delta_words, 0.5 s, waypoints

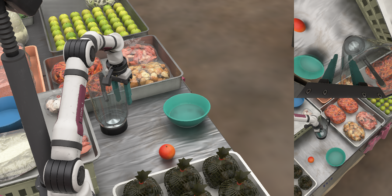R -165 862 1248, 2 99 14, -88 -5 47, 34. Camera 1000, -5 57 82, 100 10 0

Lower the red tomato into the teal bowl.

R up 27 near 5
